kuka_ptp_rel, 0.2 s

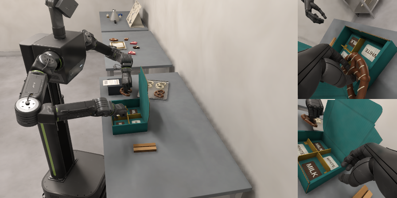R joints 54 74 -67 114 110 -41 -26, 443 -197 167, -9 32 -94, 60 77 21, 14, tips 13 26 105, 20 52 105, 6 52 105, -8 34 56, -18 33 50. L joints 27 51 -40 131 66 -69 -24, 386 117 128, 14 2 -99, -19 98 0, 5, tips 13 -26 104, 14 -50 105, 5 -37 54, -8 -35 49, -18 -35 44. Torso joints 798. Base. Camera 805 -1187 945, -17 82 -54, 97 22 3

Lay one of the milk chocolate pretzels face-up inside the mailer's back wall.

R: GRIP(13.2)
L: PTP_REL {A1 0.33, A2 -6.22, A3 -4.20, A4 -1.83, A5 -14.95, A6 -1.11, A7 5.34}
L: GRIP(0.0)
